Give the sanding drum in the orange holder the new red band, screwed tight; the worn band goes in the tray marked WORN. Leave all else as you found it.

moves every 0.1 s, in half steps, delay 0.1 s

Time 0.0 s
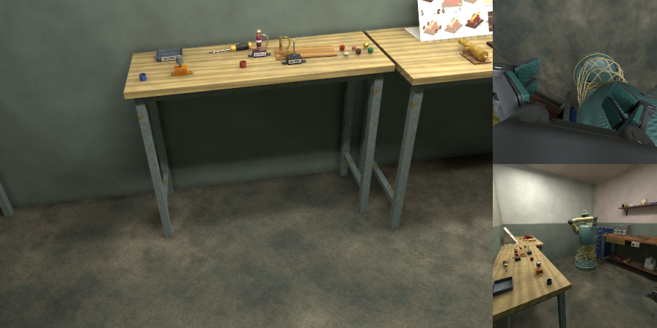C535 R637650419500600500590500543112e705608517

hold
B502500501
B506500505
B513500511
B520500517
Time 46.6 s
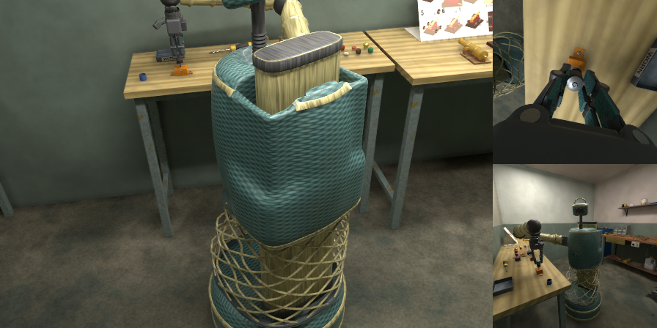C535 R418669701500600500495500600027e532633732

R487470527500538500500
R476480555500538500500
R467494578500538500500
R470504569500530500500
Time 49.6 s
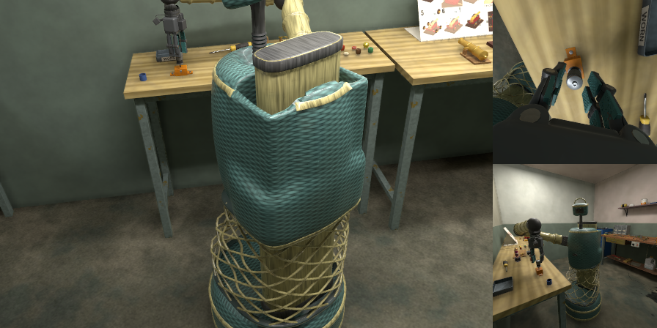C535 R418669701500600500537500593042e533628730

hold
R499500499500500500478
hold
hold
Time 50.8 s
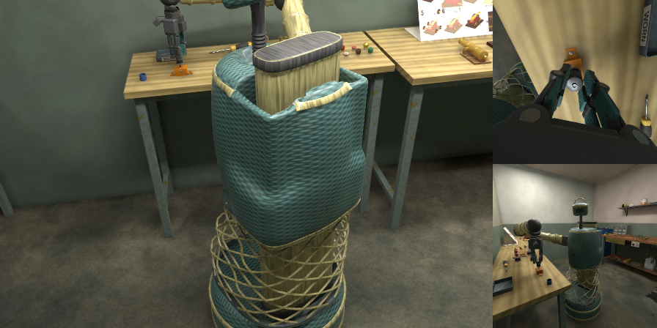C535 R418670701500600500537500593026e533628731

R500488500500502500500
R501476501500506500500
R499458507500514500500
R491452520501522499500e492478491
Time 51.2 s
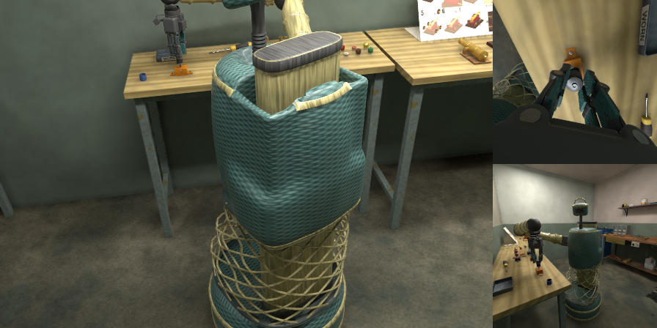C535 R418668701500600499539501592026e534628730

R477472551501526499500e482490496
R463500582500528500500e477504500
R457514602500528500500e472510500
R457516602501528501500e466512500
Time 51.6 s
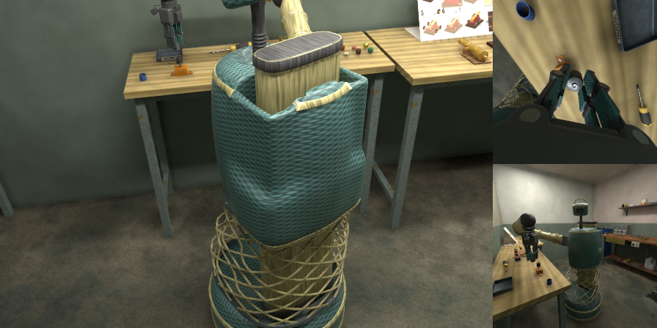C535 R413662711500600499555500583026e530625729

R455516600503528500500e462510498
R457516602504528501500e459510498
R460522599503526500500
R461528592503526500500
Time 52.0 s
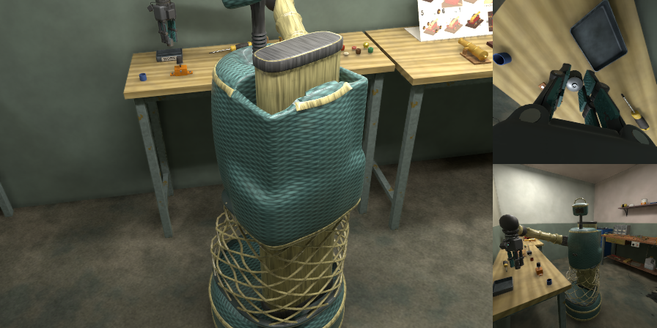C535 R403665733500600499571500570026e522628729

R470538569501528501500
R480546545503528503500
R490540524504528501500
R497528508503526500500
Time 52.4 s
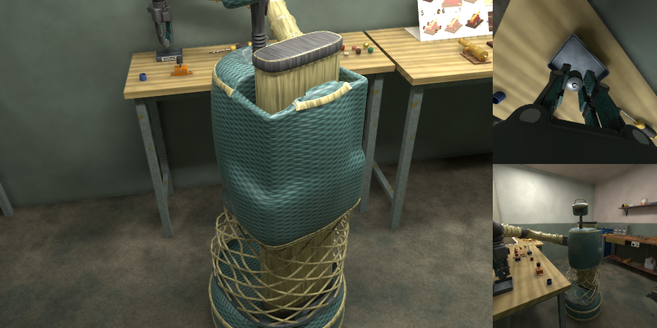C535 R397673748500600499584500554026e514632728

R499512501500516500500
hold
R500500500
R500500497
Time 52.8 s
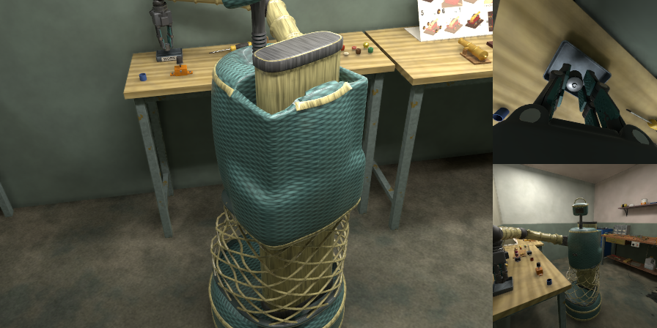C535 R396677750500600500590500544026e514633729

R501500499
R504506501
R508516503
R510528504
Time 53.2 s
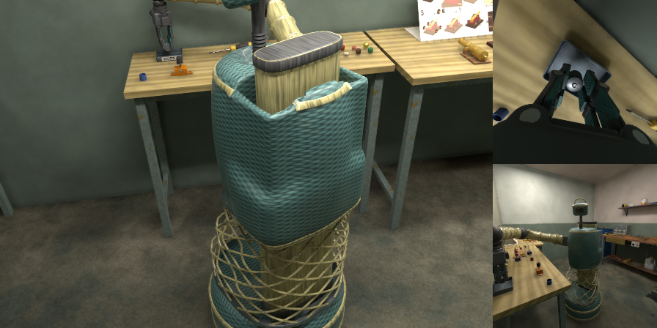C535 R396678750500600500590500544026e514633729

R508534503
R503530500
R500520500
R500512500
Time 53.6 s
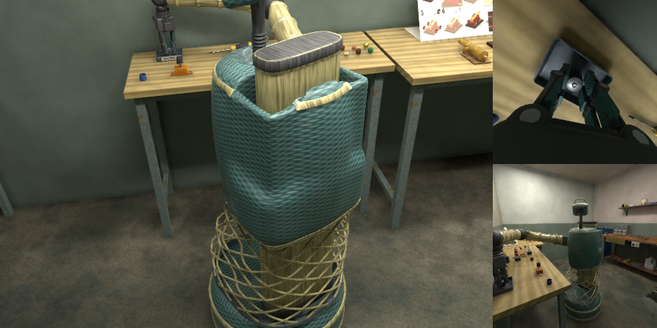C535 R398684751500600500590500544026e516636730

R500508500
R499506499
hold
hold
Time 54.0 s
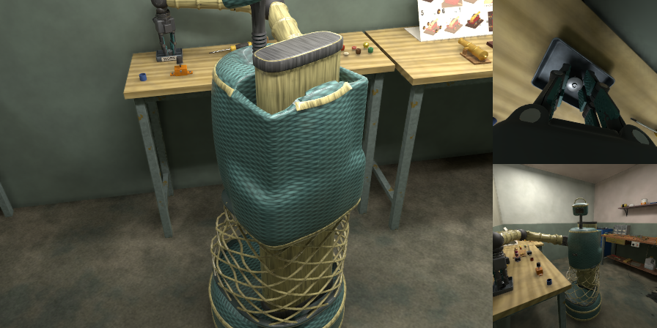C535 R398685750500600500590500544026e516637730

R500506500500500500510
R500506500500500500508
hold
hold
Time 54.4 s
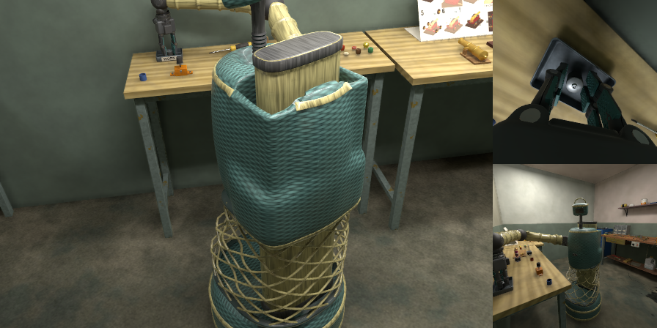C535 R398686751501600500590500544034e516637730

hold
hold
hold
R500486500
R501468499500500500514
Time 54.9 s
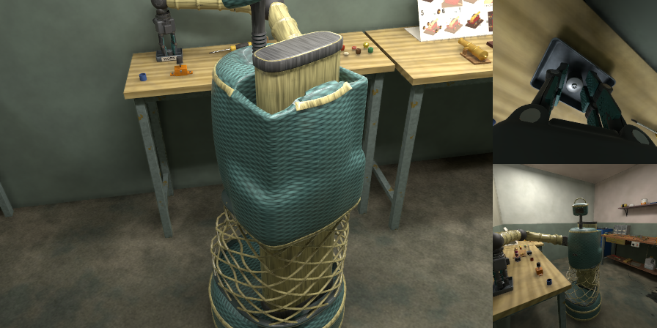C535 R398686751500600500590500544034e516637730

R511448492500498500500
R527438485500494500500
R557456472500492500500
R585482461500492500500
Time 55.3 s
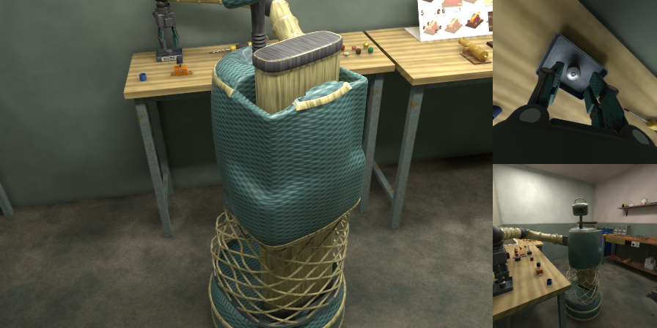C535 R401677749500600500589500545048e519632730

R599500455500492500500e603510514
R601502454500490500500e605512509
R599504453499490499500
R601500451497490500500
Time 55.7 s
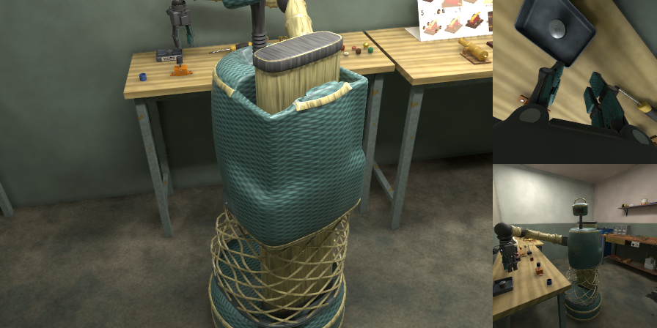C535 R421675741500600501586500551048e540632732

R601502451497490500500
R599504453497490497500
R599504453497492497500
R599502453499492499500
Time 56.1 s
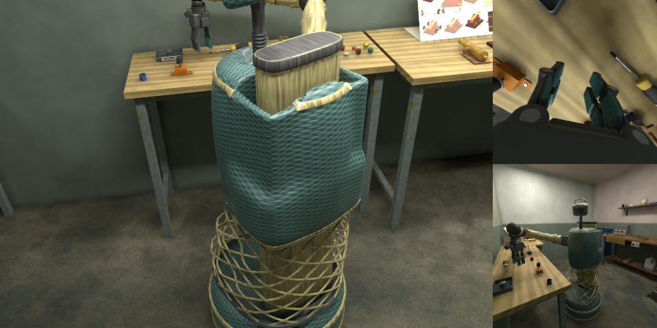C535 R442675731499600501582500557048e562633731

R602502453499490499500e595522482
R599502453499490499500
R598504454499490499500
R595504454499490499500
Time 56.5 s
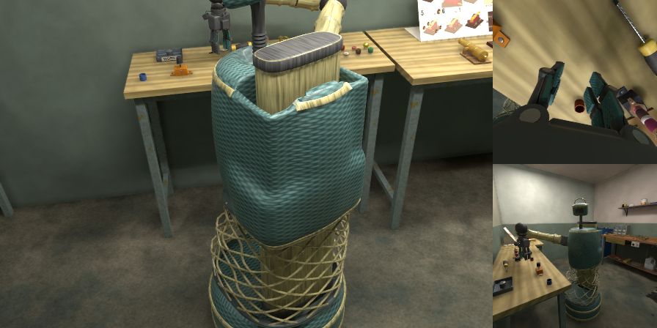C535 R464676721499600501578500563048e583637727

R579512461497492497500
R560520469497492497500
R534524483499490499500
R516522493499490499500
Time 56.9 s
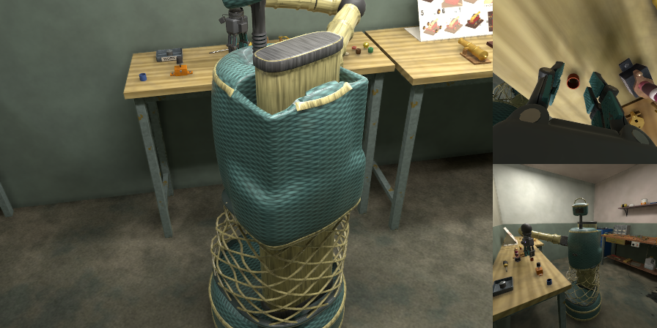C535 R481678713500600501574500568048e600641722

R503514497
hold
hold
hold
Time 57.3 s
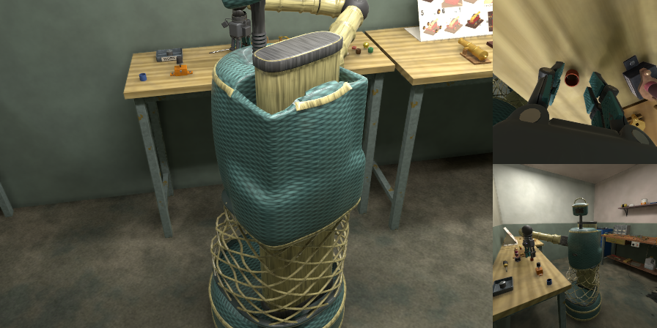C535 R483681713500600500571500571048e602643721

hold
R500506494
R503512489
R504520490
R503524494
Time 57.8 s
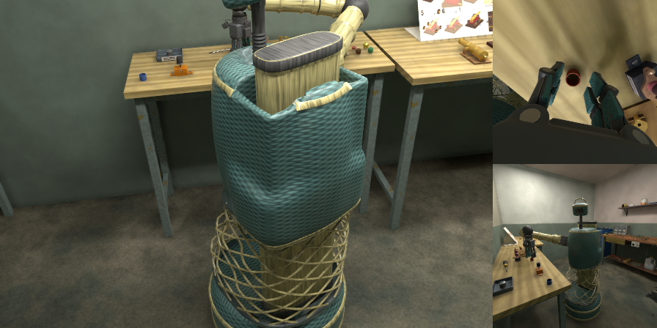C535 R484682711501600500571500571048e602643721

R500520497
R499512499
hold
hold
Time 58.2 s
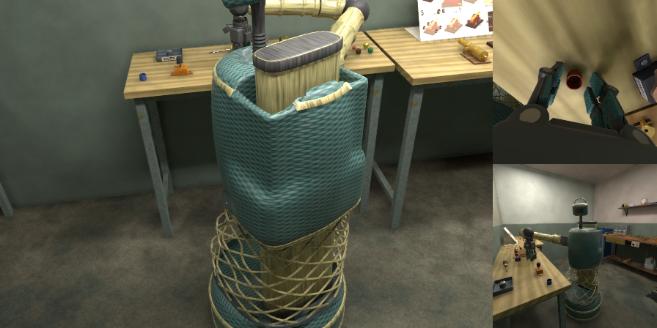C535 R484687711501600500571500571048e603644721

R500500500500500500474
hold
hold
hold
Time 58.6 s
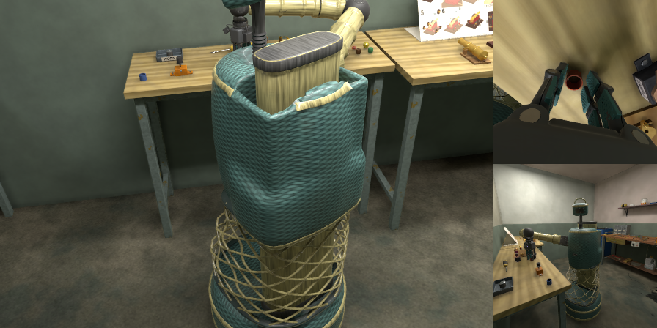C535 R484687711501600500571500571026e603645721

hold
hold
R499486499e497506503
R496470499500498500500e494496503
R487448498500492500500e484480504
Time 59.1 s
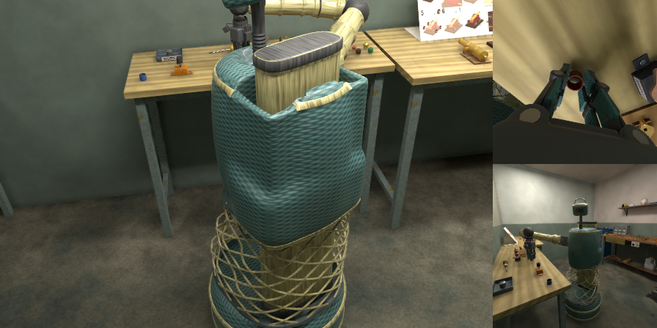C535 R484685711500600500571500571026e603645721

R470432496500484500500
R438442491500478500500
R410458488500474500500
R397468486500474500500
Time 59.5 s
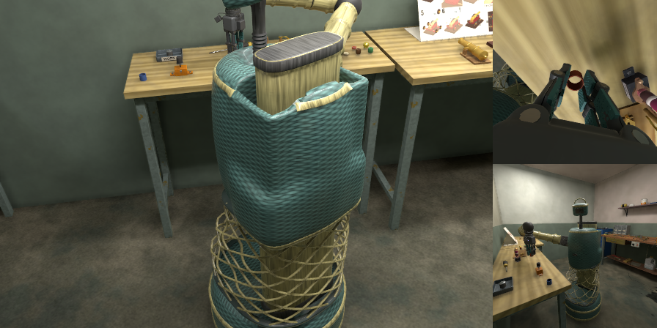C535 R475673710500600500561500579026e595639723

R397468484501474501500
R397468484501474501500e392472522
R395470485501474501500e392478519
R395476488500474500500
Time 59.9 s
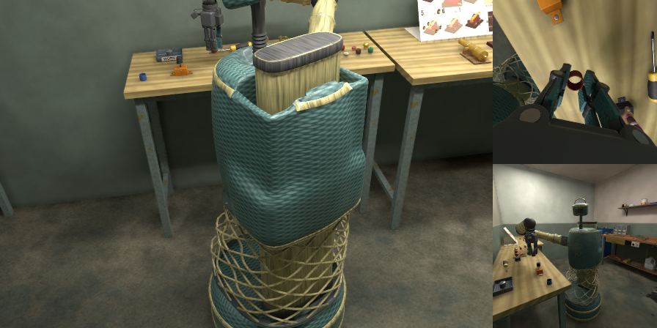C535 R452666706500600500544500590026e571631729

R395478485501474501500
R395486485501474501500
R400494487501474501500
R417506489501474501500
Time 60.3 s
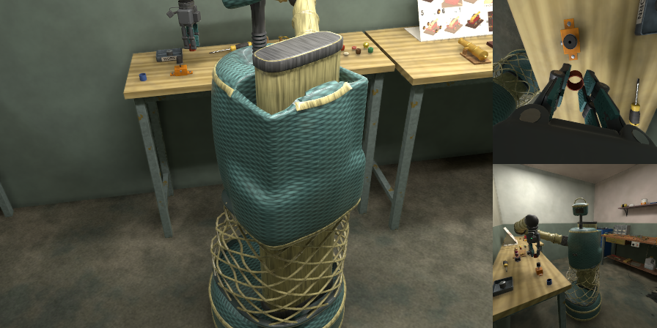C535 R430662703501600500525500597026e548626730

R435514491500474503500
R462518495500474503500
R484520498500478500500
R497512500500486500500e496516504
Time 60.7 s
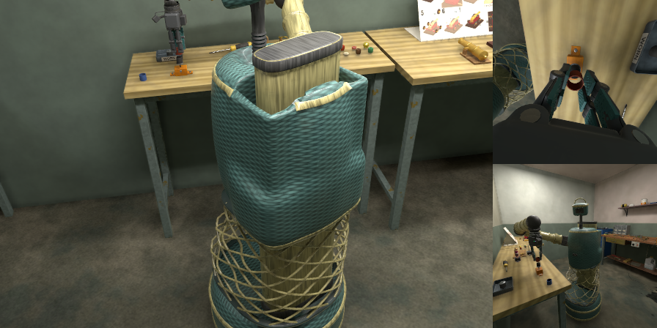C535 R418665701500600500506500600026e534627730

hold
hold
hold
hold
R499504499500510500500
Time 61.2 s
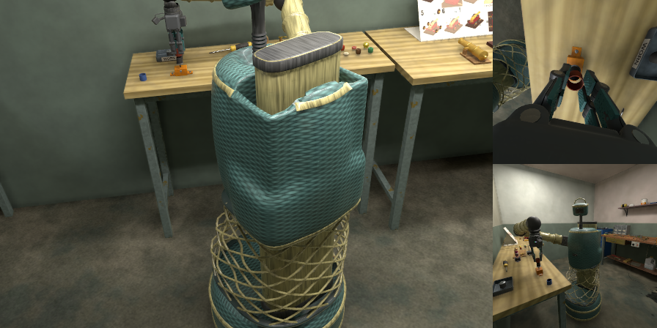C535 R418666701500600500502500600026e533629731

R499508499500520500500
R499510499500524500500
R500510500500526500500
R501508499500526500500
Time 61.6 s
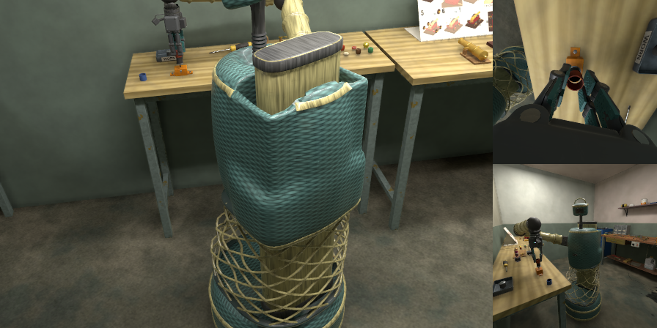C535 R418667701500600500514500599026e533628730

R501506499500522500500
R500506500500514500500
hold
hold
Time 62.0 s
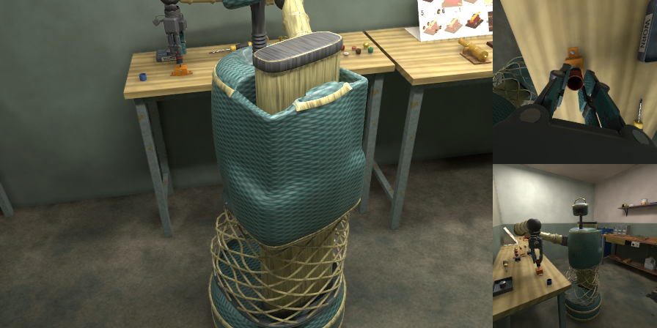C535 R418669701500600500529500596026e534627730

hold
R500508500
R500516500
R501522501
R501526501
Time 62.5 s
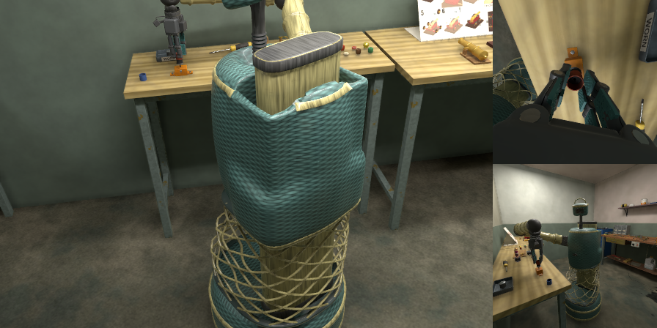C535 R418670701500600500530500595026e534628730

R501524501
R501522501
hold
hold
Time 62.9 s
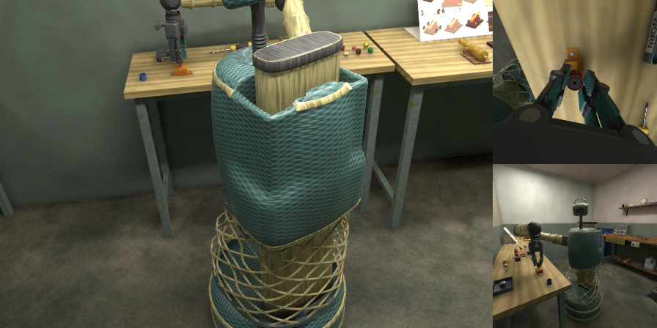C535 R418674701500600500530500596026e534630731

R501506501
R501500501500500500514
hold
hold
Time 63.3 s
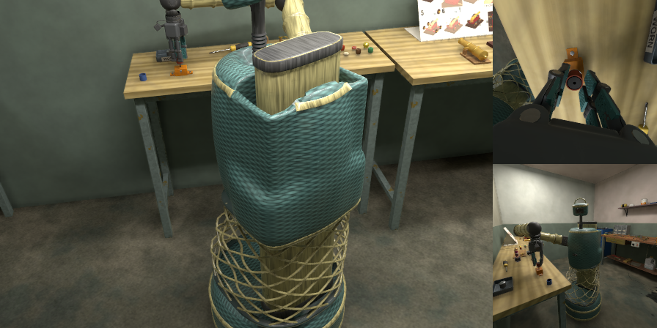C535 R418674701500600500530500595037e534630731

hold
hold
hold
R500484500500500500504
R497472506
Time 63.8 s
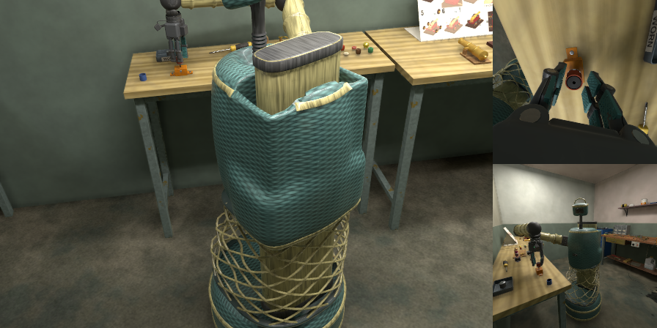C535 R418674701500600500530500595040e534630731

R486472534500504500500
R474482568501510499500e483502500
R464496592500512500500
R461506600500510500500
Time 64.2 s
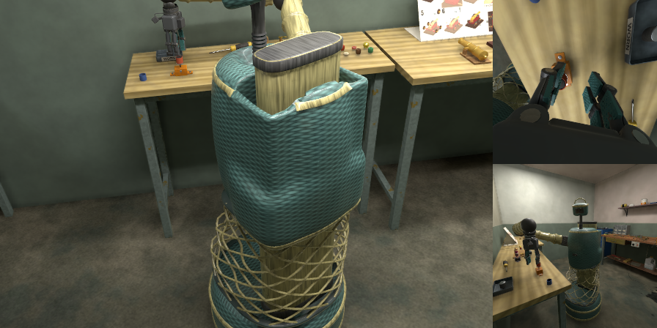C535 R414668711500600500534500594044e532628730

R461512606503510500500
R461512606503512500500
R461514603501512501500
R462516599501512501500
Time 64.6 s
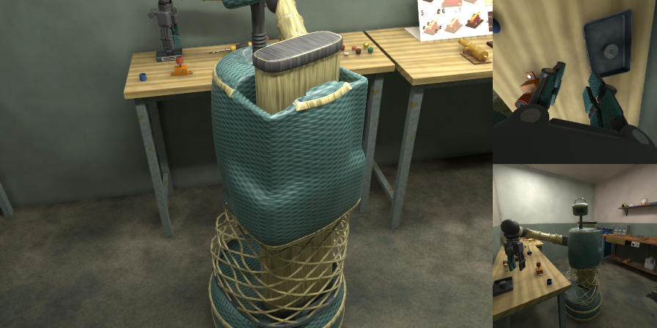C535 R405671733501600499542500591044e525630730

R467522583503510500500
R474526565503510500500
R486526539503512500500
R493522518501512501500
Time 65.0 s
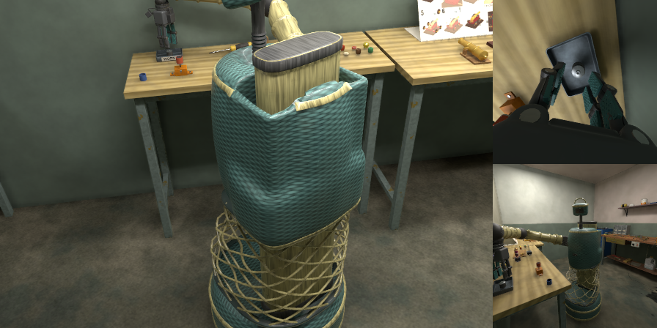C535 R399676750501600499549500587044e517633729

hold
R500504500
R500500500
hold
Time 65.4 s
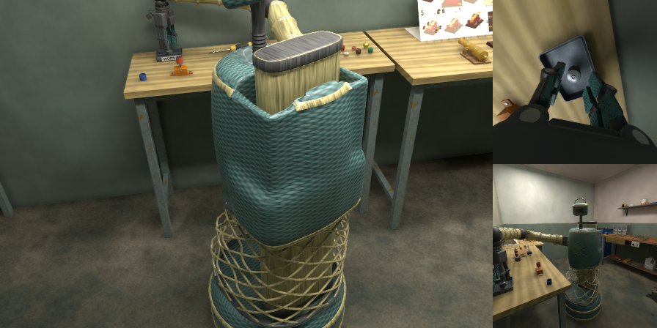C535 R398678751500600499552500585044e516635730

hold
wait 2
R500508497500500500494
R500516494
R499520496
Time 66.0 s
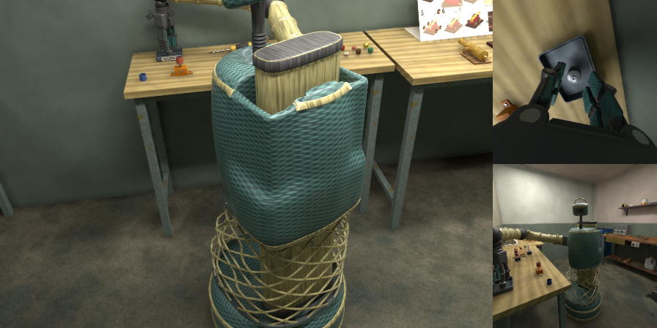C535 R398679751500600500552500585038e516635730

R499516499e503512503
R500512500e503512503
R500508500e501508501
R500504500
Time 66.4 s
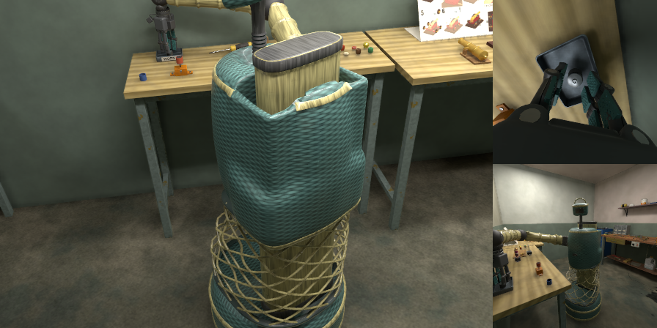C535 R398683750500600500552500585038e516637730

hold
hold
R499500499500500500477
hold
hold
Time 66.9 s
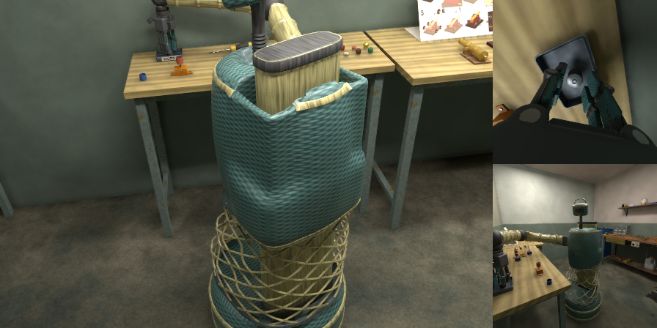C535 R398683750500600500552500585038e516638730

R501500499
hold
hold
hold
